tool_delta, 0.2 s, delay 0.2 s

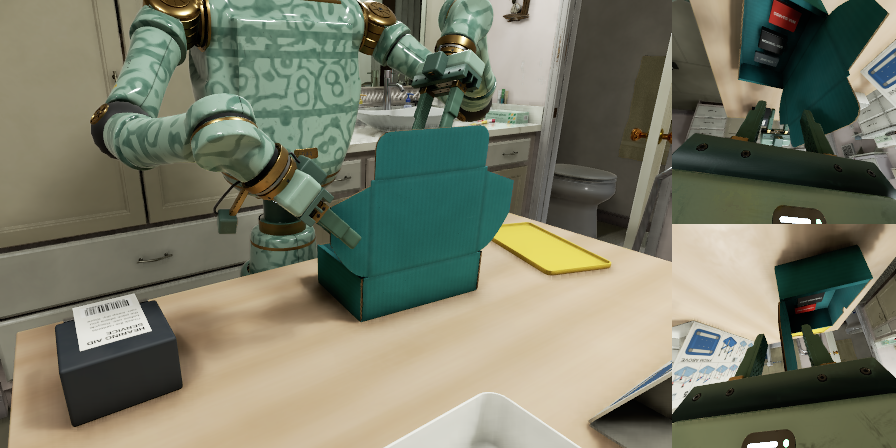R 6 214 587, 64 69 33, -46 0 89, 49. L 160 92 760, -32 84 -45, 60 -19 -77, 49. Base. Camera 372, 0 33 94, 100 0 0

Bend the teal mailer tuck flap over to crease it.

R500500500500500500496 L418565504499488525500
